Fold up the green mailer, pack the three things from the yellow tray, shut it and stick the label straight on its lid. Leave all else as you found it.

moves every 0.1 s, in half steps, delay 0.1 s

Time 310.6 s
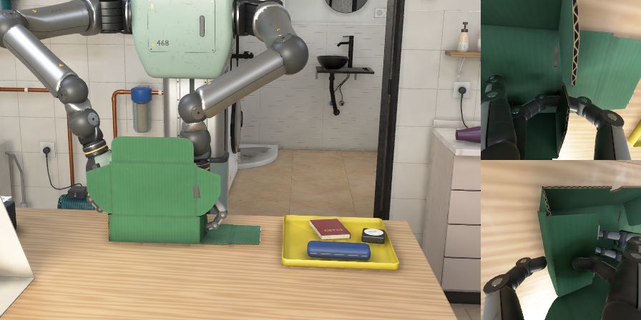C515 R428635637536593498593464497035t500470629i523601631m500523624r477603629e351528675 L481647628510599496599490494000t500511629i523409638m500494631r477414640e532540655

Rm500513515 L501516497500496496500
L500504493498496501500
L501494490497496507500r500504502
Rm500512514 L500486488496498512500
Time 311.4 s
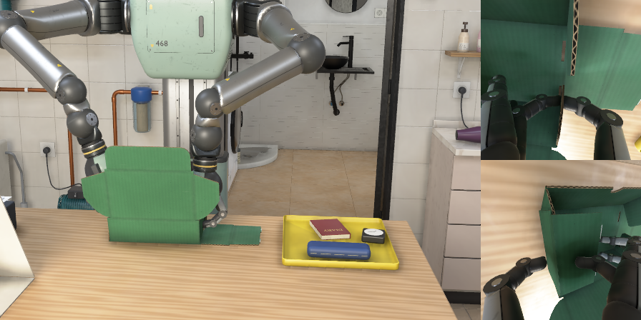C515 R428635637537593498593463497039t500470629i523601631m500527626r477603629e350528676 L480644626495600493600505495000t500510628i523411640m500495632r477421644e543539658

Rm500508514
L503500501
Rm500507514 Lt500488492m500523482
Lt500496498m500509495
Rm500507513 L503498501t500501500m500501500
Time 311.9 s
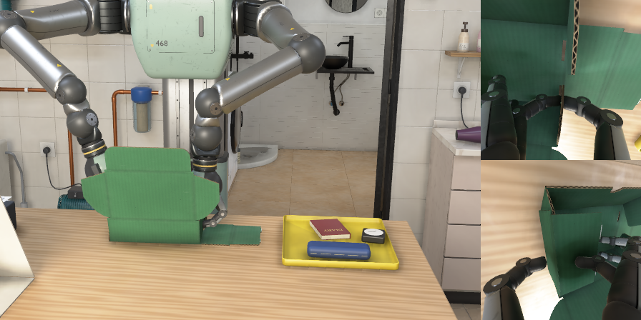C515 R428635637537593498593463497039t500470629i523601631m500527626r477603629e350528676 L480644626495600493600505495000t500510628i523411640m500495632r477422645e543539658

Rm500507513 Lm500499500
Rm500507513 L501498502t500501499
L501498502t500501499m500499499
L501492502501500502500t500503499m500497499
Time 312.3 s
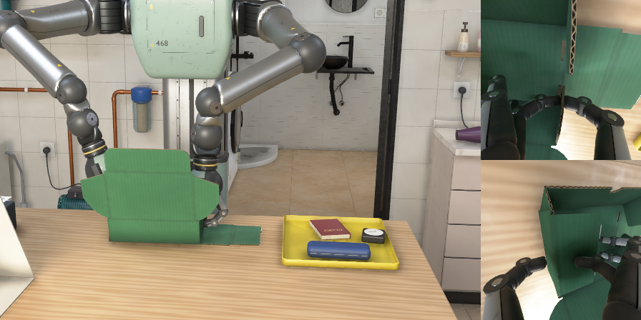C515 R428635637537593498593463497039t500470629i523601631m500527626r477603629e350528676 L480643626495600493600504495001t500512629i523411640m500493632r477422645e543539658

Rm500506513 L501464509506500506500t500507500i500496497m500492499r500492496
L505436518511498510500t500511500i500493495m500489499r500486492
L517428523515494519500t500511501i500493494m500488499r500486492
L531438523516486532500t500511500i500492494m500489499r500487491e594480540
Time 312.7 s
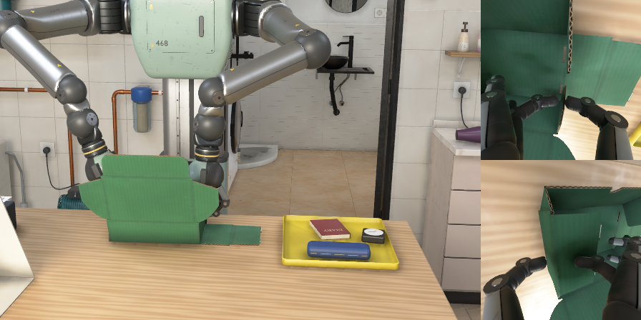C515 R428635637537593498593463497039t500470629i523601631m500527626r477603629e350528676 L480635628492600497600508496012t500517629i523408638m500487631r477416642e548536659

L543454520517478546500t500507500i500493494r500489492e616496563
L552466519519472552500t500503500i500492493m500496500r500491492
L557478516519470556500i500496497
Rm500506513 L554486510519468556500i500496496r500497497
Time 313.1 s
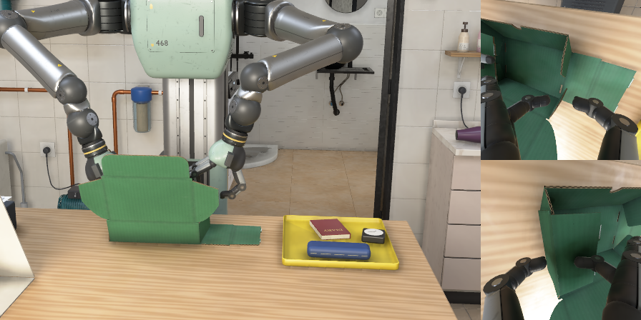C515 R428635637537593498593463497038t500470629i523601631m500526626r477603629e350528676 L488624634462592505592537513032t500526628i523401632m500477630r477400632e571534672

L544498505530466543500i500497497
L533508500543464530500i500498498
L524514497550464523500
L522518498551464520500
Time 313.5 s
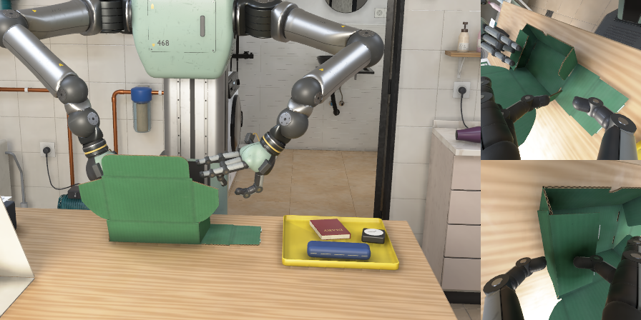C515 R429635637537593498593463497037t500470629i523601631m500525626r477603629e350528676 L497622636433574509569557545032t500526629i523398629m500476630r477401632e584539686

L522520498551464520500r500496496
Rm500507513 L525524498551462520500
L524526497549462521500
Rm500508513 L524528497549464521500
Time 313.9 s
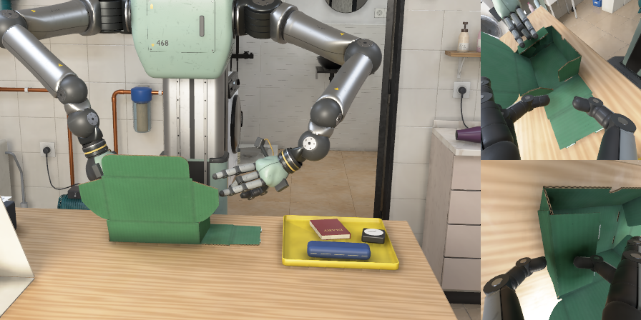C515 R429635637537593498593463497037t500470629i523601631m500525626r477603629e350528676 L502626636419558514543541580032t500526629i523397629m500476630r477400632e584545688

L522528498549464521500
L521526499548466519500
L514516500529480512500
hold
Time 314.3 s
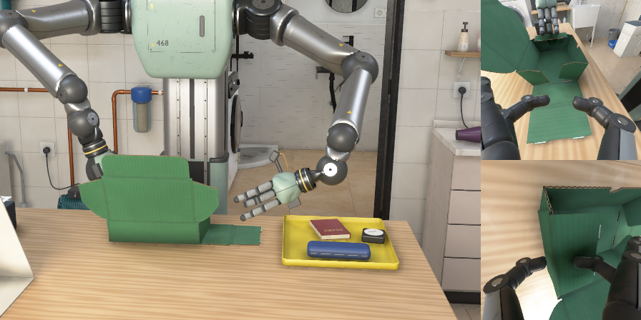C515 R429635637537593498593463497038t500470629i523601631m500526626r477603629e350528676 L507631635409540509514512598032t500526629i523397629m500476630r477401632e583554692

hold
hold
hold
Rm500508513
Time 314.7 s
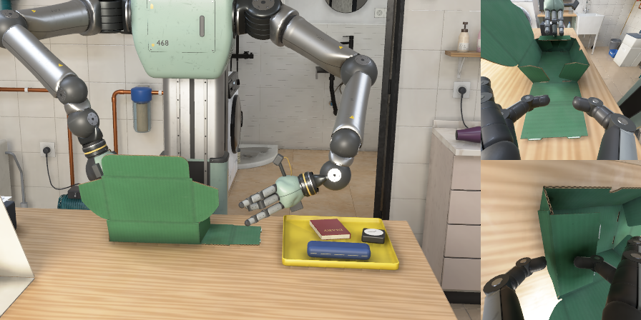C515 R429635637537593498593463497038t500470629i523601631m500526626r477603629e350528676 L508632635408538508511508599032t500526629i523397629m500476630r477401632e583555693

L496502498
L495502496
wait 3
Lt500503503m500496503
Lt500520510m500479511
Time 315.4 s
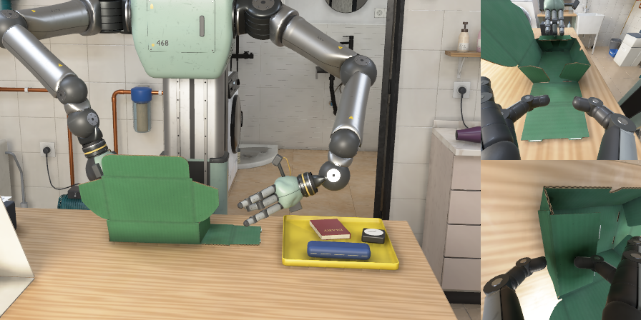C515 R429635636537593498593463497038t500470629i523601631m500526626r477603629e350528676 L507632635408538508511508599032t500526629i523397629m500476630r477401632e582556692

Lt500548509m500449510
Lt500563499m500432498r500497497
Lt500557489i500500499m500442487r500497496
Lt500540484
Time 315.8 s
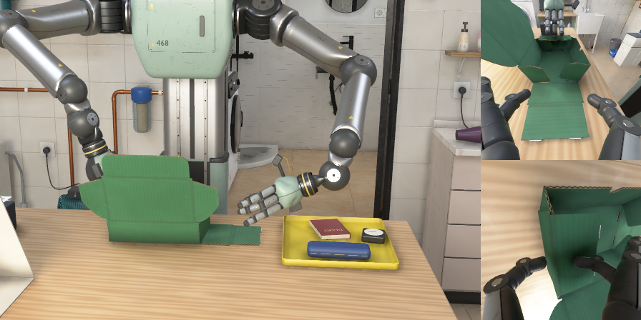C515 R429635636537593498593463497038t500470629i523601631m500526626r477603629e350528676 L507632635408538508511508599113t500562641i523397629m500432643r477401632e582556692

Li500500499m500487491
Lm500495497
hold
L485510495505498504500
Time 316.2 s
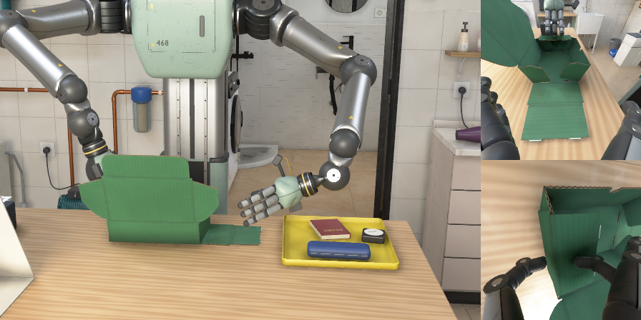C515 R429635636537593498593463497038t500470629i523601631m500526626r477603629e350528676 L508632635408538508511508599126t500601626i523399629m500400630r477401633e582555693

L461528487509496511500
L443538482511496514500
L436538482513496513500
L439530487508494509500
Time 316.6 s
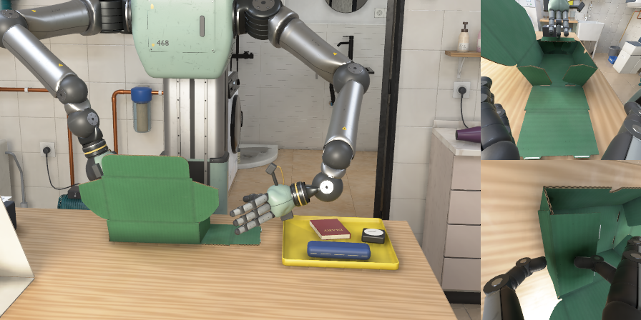C515 R429635636537593498593463497038t500470629i523601631m500526626r477603629e350528676 L500637633405531508509503600126t500602625i523399630m500397629r477401633e576562689

L442520494503494505500e477528501
L448514497501494502500e487520506
L457508499
L462504500
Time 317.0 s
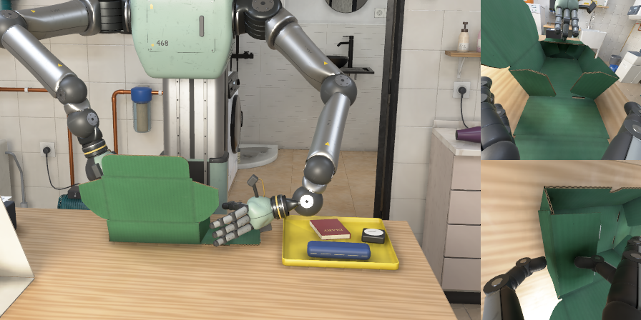C515 R428635636537593498593463497038t500470629i523601631m500526626r477603629e350528676 L488641631404526505505499600126t500602625i523399630m500397629r477401633e569568687

L468502499498498501500
L468502502
L469502503
R498530504503502498500 L477502501
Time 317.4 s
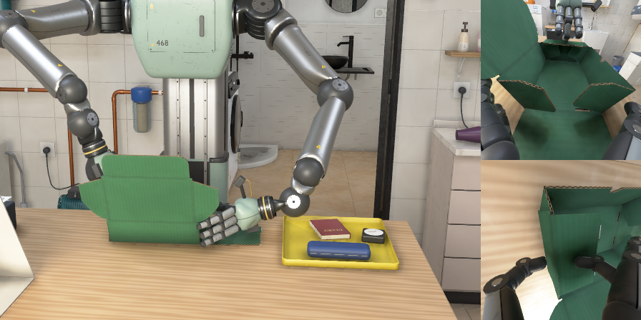C515 R428635636537593498593463497038t500470629i523601631m500526626r477603629e350528676 L480642632403526504504500600126t500602625i523399630m500397629r477401633e567571688

R497520502502502485500 L488500500
R494508502501502476500 L494498502501502497500i500498499
R494500499501502471500 L497498502
R499492498501502468500 L498498504i500499499
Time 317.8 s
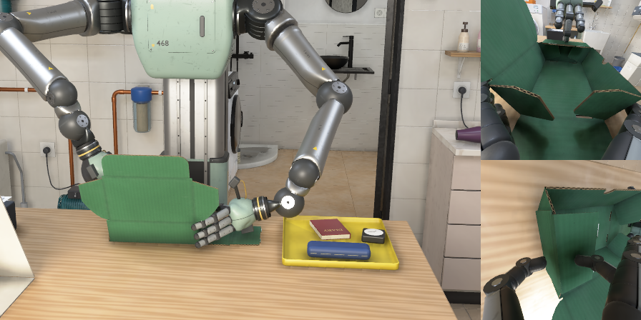C515 R428634636548588498588452497040t500470629i523601631m500528632r477603629e345530680 L478643632404526504504499600126t500602625i523398629m500397629r477401633e566572688

R499482498498502468500 L500498507499500498500
R498480501497502473500m500499499 Li500502502
R498488504499500487500m500497497 L502498506i500501501
Rm500496496 Li500501501
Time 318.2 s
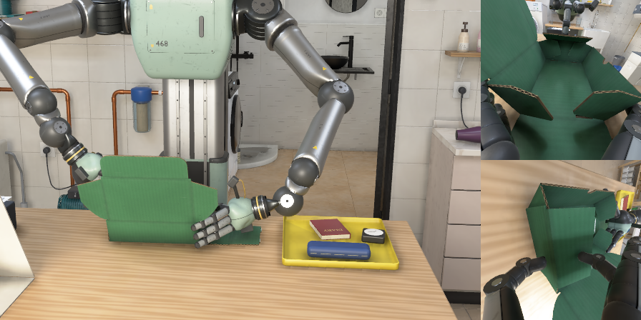C515 R427631635566575497575434496046t500470629i523601631m500534638r477603629e338534688 L477643632404527504504499600126t500602625i523397628m500397629r477401633e567572689

Rm500497496 Li500502502
Rm500497496 Li500502502
Rm500497496 Li500502502
Rm500498496 Li500503502
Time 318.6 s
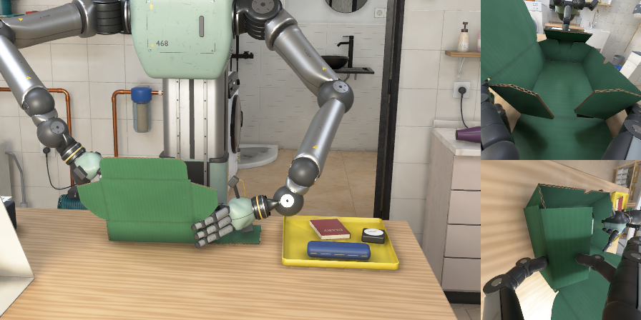C515 R427630636567574497574433496041t500470629i523601631m500529633r477603629e337534688 L478643632404527504504499600126t500602625i523397628m500397629r477401633e567572689

R499500506 L500498507
L500498507
Li500502501
hold
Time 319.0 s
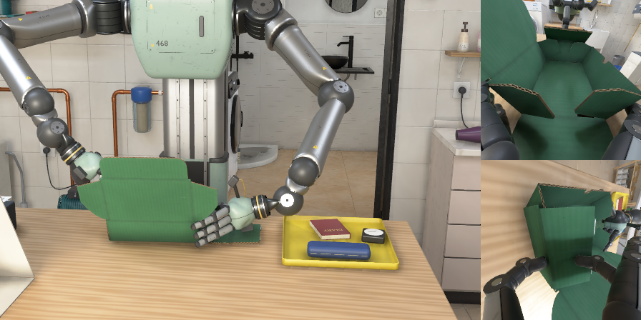C515 R427631636567574497574433496040t500470629i523601631m500527630r477603629e337534688 L477643633404527504504499600126t500602625i523398629m500397629r477401633e567572689

hold
Rt500501500 Li500499499
Rm500500501 Lt500489511i500507507m500507506r500499500
Lt500487513i500509508m500517512r500507506
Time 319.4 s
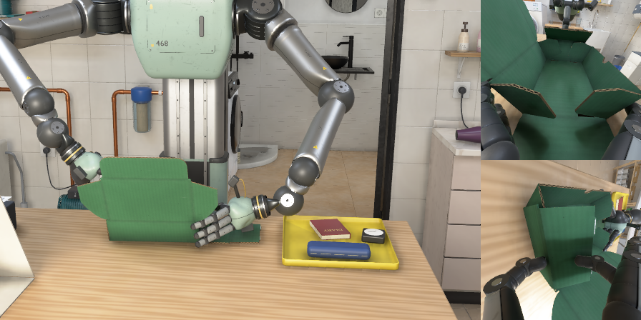C515 R427631636567574497574433496040t500470629i523601631m500527629r477603629e337534688 L478643632404527504504499600126t500603625i523400630m500397629r477401633e567572690

Lt500488511i500511508m500517512r500511508
Rm500500501 Lt500492506i501508506m500518511r500514509
Lt501495504i502506504m500513507
Lt501496503i502504503r500508505
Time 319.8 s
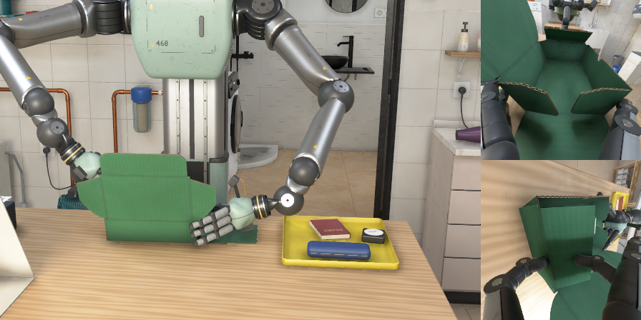C515 R427631636567574497574433496039t500470629i523601631m500528630r477603629e337534688 L478642633404527504504499600126t500595633i523406636m500414641r477411640e567571689

Li502505504m500509505r500508504
Rm500501500 Lt501496503i502505504m500512506r500507503
hold
hold
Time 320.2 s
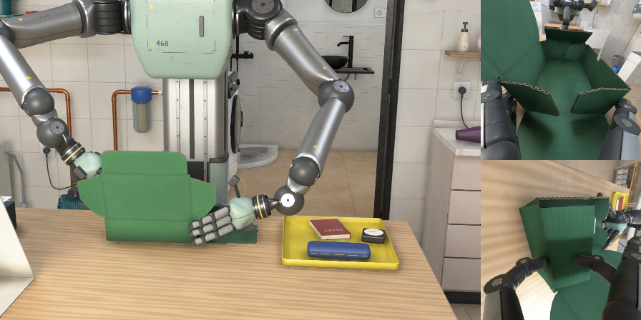C515 R427631636567574497574433496039t500470629i523601631m500528631r477603629e337534688 L478642632404527504504499600126t500594634i523408638m500420644r477421645e567571689

Rt500501500 Lm500501500r500501500
Li500503502m500500499
Li500505503m500498498
Lt500494504i500504502m500500499
Lt500491506i500507504m500503500
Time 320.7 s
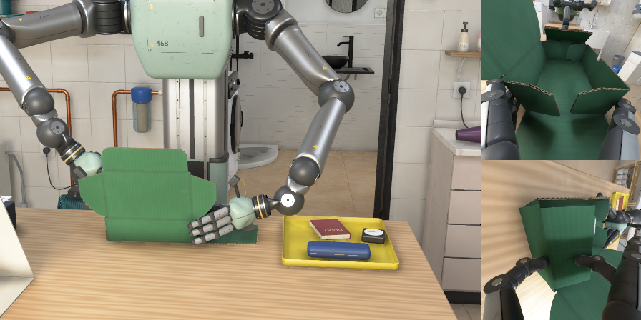C515 R427631636567574497574433496040t500470629i523601631m500528631r477603629e337534688 L478642632404527504504499600126t500594634i523411640m500421644r477424646e568571689

Lm500503501
Lm500503502
Lm500505504
Lm500507505
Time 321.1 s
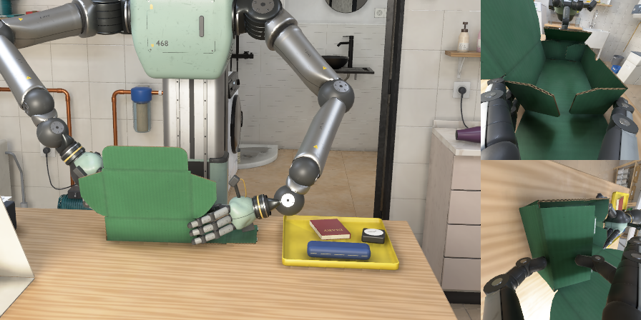C515 R427631636567574497574433496040t500470629i523601631m500528630r477603629e337534688 L478642633404527505505499600126t500591636i523413641m500422644r477424646e567571689

hold
hold
Rm500500501
Rt500502500 Lm500498498
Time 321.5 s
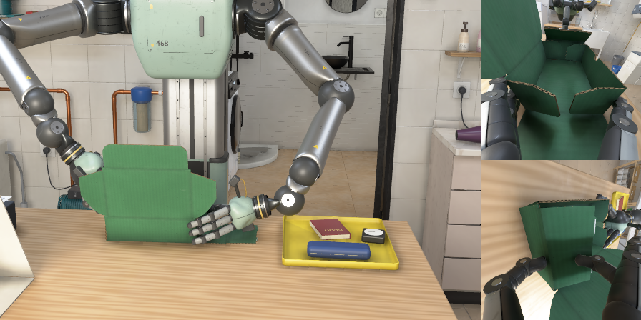C515 R427631636567574497574433496040t500470629i523601631m500528630r477603629e337534688 L478642633404527504504499600126t500591636i523415642m500423646r477424646e567571689

L495500503i500504502m500493495
hold
Lm500497497
Lt500494504i500507503m500503501
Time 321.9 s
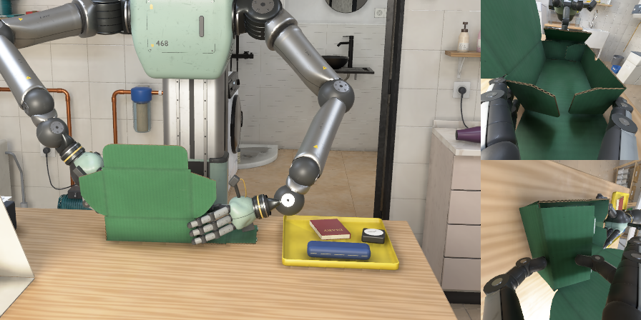C515 R427631636567574497574433496040t500470629i523601631m500528631r477603629e337534688 L478642633404527505504499600126t500590637i523415642m500418643r477424646e567571689

Lt500487507i500508504m500505503
hold
Li500506503m500503502
Rm500499500 Li500506503
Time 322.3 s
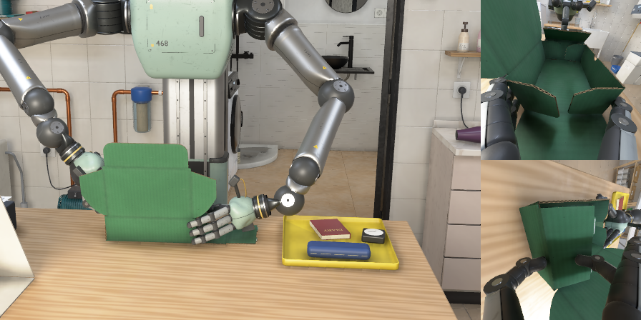C515 R426631636567574497574433496040t500470629i523601631m500528631r477603629e337534688 L478642633404527505505499600126t500588638i523417643m500421644r477424646e567571689

Li500506503
Rm500499499
hold
Rm500500499
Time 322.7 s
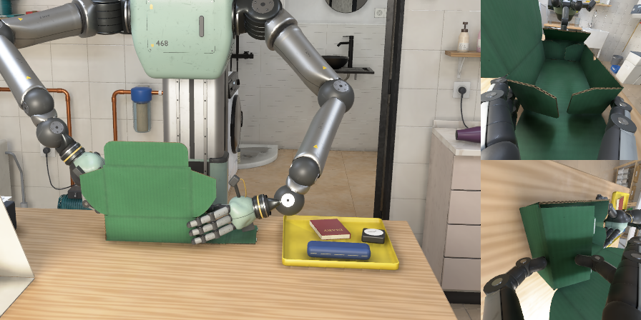C515 R426631636567574497574433496040t500470629i523601631m500528631r477603629e337534688 L478642633404527505505499600126t500587638i523418643m500422645r477424646e567571689

hold
hold
hold
Rm500501501 Lt500495503i500507502
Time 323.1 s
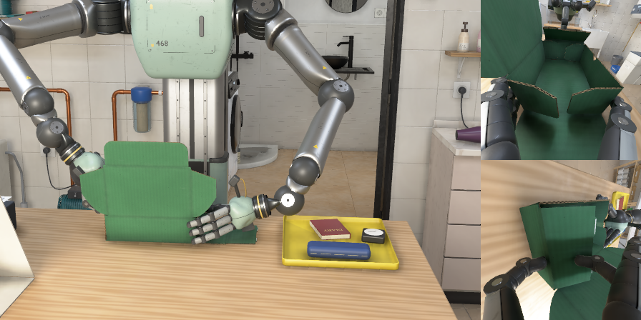C515 R426631636567574497574433496039t500470629i523601630m500528630r477603629e337534688 L478642633404527505505499600126t500587638i523418643m500422645r477424646e567571689

Lt500490506i500508503
hold
Rt500503500 Li500504502
hold
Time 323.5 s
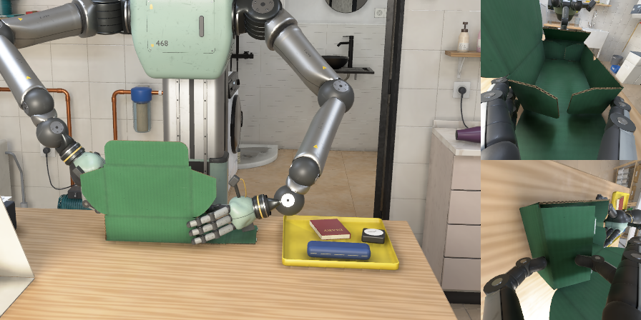C515 R426631636567574497574433496040t500470629i523601630m500528630r477603629e337534688 L478642633404527505505499600126t500587639i523420644m500422645r477424646e567571689

hold
Li500505502
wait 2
R503512508499500510500
R501524509500500522500
R501528509501500528500
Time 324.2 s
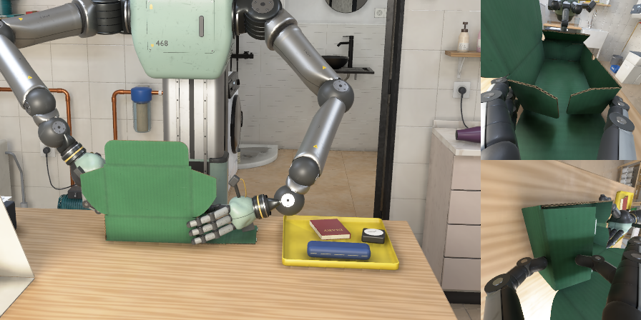C515 R426632636563578497578437496039t500472629i523601630m500529631r477603629e338534688 L478642633404527505505499600126t500586640i523420644m500422645r477424646e567571689

R502522506502500529500t500501500e536482463
R502518506503498531500t500499500
R502514503502498532500t500499500m500499501
R502514503501500531500
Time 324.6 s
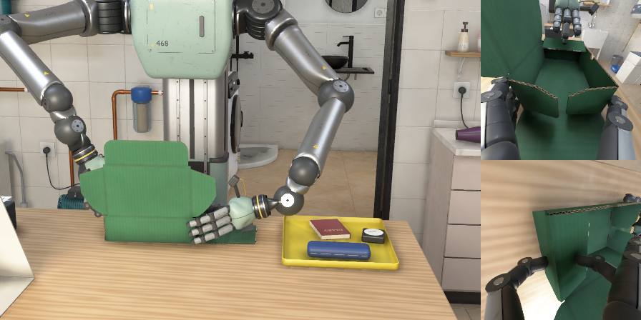C515 R426637637545589498589455496039t500472629i523601630m500529630r477603629e344531681 L478642633404527505505499600126t500584641i523420644m500422645r477424646e567571689

R501510502501500528500t500499500
R499506503500500519500t500499500m500498500
hold
Rt500499500 Lt500493504
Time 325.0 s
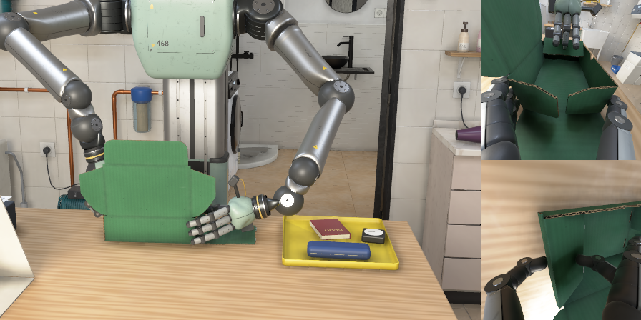C515 R426639637530596499595470496040t500471629i523601630m500529631r477603629e353529674 L478642633404527505505499600126t500584641i523421644m500422645r477424646e567571689

Lt500492504i500505502
R498500501
Lt500492504
Li500505502
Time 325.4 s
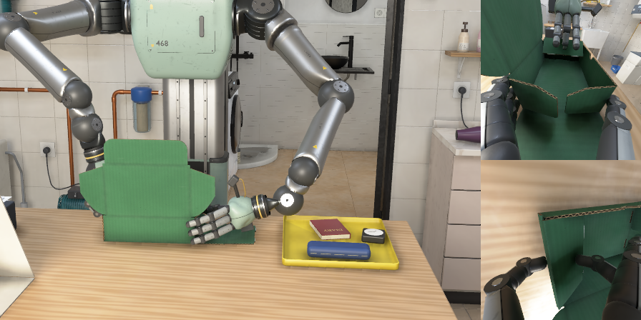C515 R426639637529596499595471496040t500471629i523601630m500528631r477603629e353529674 L477642633404527505505499600126t500582642i523421644m500422645r477424646e567571689

Rt500501500 Lt500492504
R497502499500500507500t500505500m500499500
R494504499501498516500m500499500
R494506499501498521500m500499500
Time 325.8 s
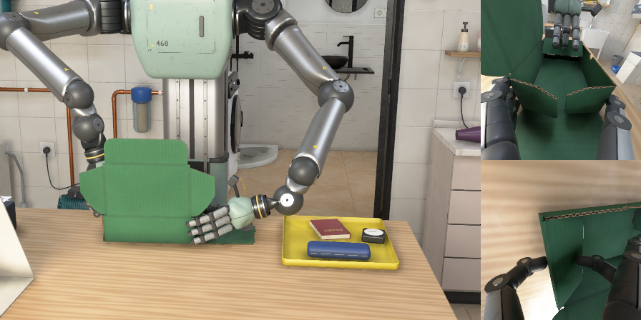C515 R426640637526597499596474496038t500472629i523601630m500528631r477603629e354529673 L477642633404527505505499600126t500582642i523422644m500422645r477424646e567571689

R494508499501498521500t500503500m500499500
R493510500501500521500t500501499i500500499m500494498r500499501
R494510502500500522500i500499500r500498502
R495510503499500520500i500499501r500497502
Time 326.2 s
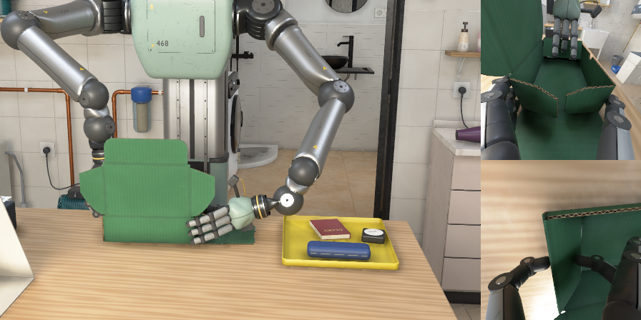C515 R424642637511599500599489496033t500476629i523600631m500526630r477602629e362527669 L477642633404527505505499600126t500581642i523422644m500422645r477424646e567571689

R497510502497500518500t500501499m500496499r500497502
R497506502498500511500i500502498m500497500
R498502504t500502500i500501499m500497500r500497502
Rm500497500
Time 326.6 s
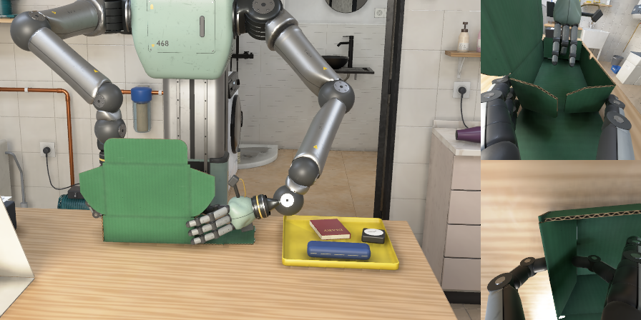C515 R424643637501600498600499497029t500476628i523599633m500523629r477599632e369528665 L478642633404527505505499600126t500581642i523422644m500422645r477424646e567571689

R497498502t500502500i500498501m500496500r500498502 L497498502500500500500
R498498501
Rt500502500i500498502
Rm500496499
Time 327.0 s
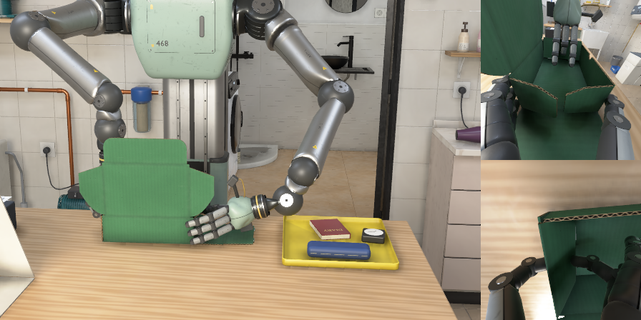C515 R424643637501600499600499497026t500478628i523597634m500521629r477597634e369528665 L477642633404527505505498600126t500581643i523422644m500422645r477424646e567571689

Rt500503499
Rt500503499i500500499m500495499r500499501 L501498502
R498502504492500498500t500504499m500494499r500498501 L501500502497500499500
R497504507485498498500t500504499m500493498 L502500499494500499500
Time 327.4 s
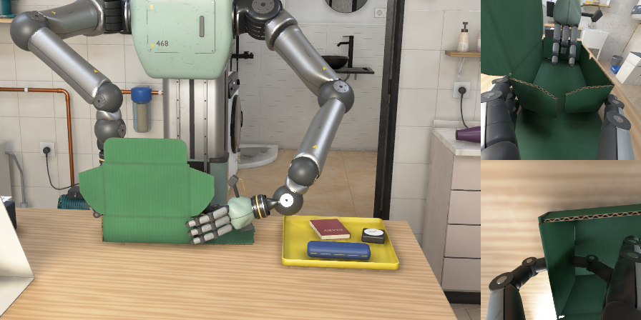C515 R424643636501600498600499497023t500479628i523596635m500520629r477596634e369528665 L477642633404527505505499600126t500580643i523422644m500422645r477424646e567571689

R495506510480498499500t500505499i500502498m500493498r500498501
R495508510480500499500t500505498m500492497r500499501
R495508510480500499500t500505498m500491497r500498501
R495508510479498497500t500505498i500504497r500498502
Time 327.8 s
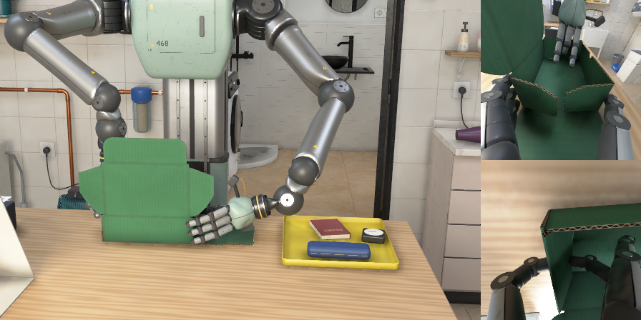C515 R423644637502599483600497497019t500481627i523593637m500518629r477594636e365528667 L478642633404528505505500600126t500580643i523422644m500422645r477424646e567571689

R496510512479498497500i500504497m500490496
R496512512480500499500t500506499m500489496r500498501
R496512512480500499500i500502499m500489496r500498501
R495512510480498499500t500507498m500489496r500498501
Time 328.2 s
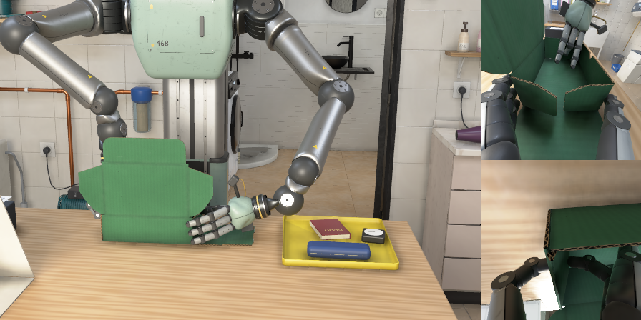C515 R423645637504595468600495498016t500482627i523595636m500516628r477591638e360530670 L478642633404528505505500600126t500580643i523422644m500422645r477424646e567571689

R494514513480498499500t500508497m500488495r500499501
R495514515482498497500i500499501m500488495r500498501e475532521
R498512511488498500500t500508497i500498502m500487495r500498501e479530516
R498512508t500509497m500486494r500498501
